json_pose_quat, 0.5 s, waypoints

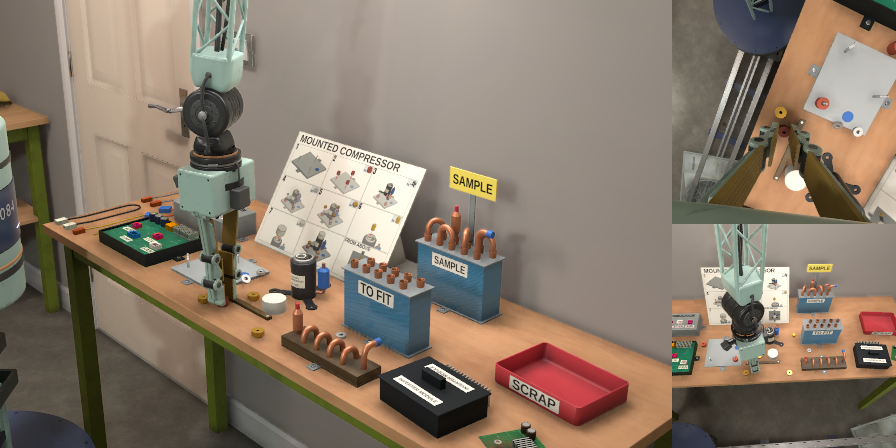R 556 -93 738, 0 0 -100, 52 86 0, 21. Base. Camera 815 -1655 1458, -3 93 -35, 100 3 0
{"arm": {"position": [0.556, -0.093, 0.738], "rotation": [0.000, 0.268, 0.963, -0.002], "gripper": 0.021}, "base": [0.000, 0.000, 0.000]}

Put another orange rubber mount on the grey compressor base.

{"arm": {"position": [0.536, -0.058, 0.776], "gripper": 0.018}}
